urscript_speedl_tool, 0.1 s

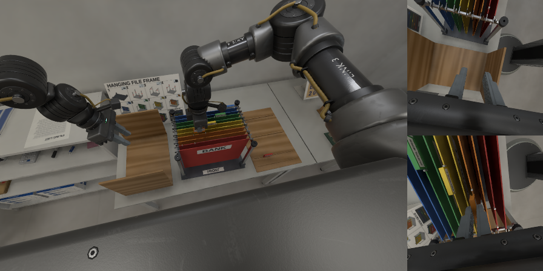R -18 546 363, 0 100 0, 19 0 -98, 8. L -276 487 280, 34 94 6, 19 0 -98, 31. Base. Head -12 59. Camera 861, 0 86 51, 100 0 0

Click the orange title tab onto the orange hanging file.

speedl(in_tool([-0.002, -0.002, 0.015, 0.00, 0.00, 0.00]), a=5) # right
rq_move(255) # right
speedl(in_tool([0.000, 0.000, 0.000, 0.00, 0.00, 0.00]), a=5) # left
rq_move(184) # left
set_base([0.000, 0.000, 0.00])
set_head([0.00, 0.00])
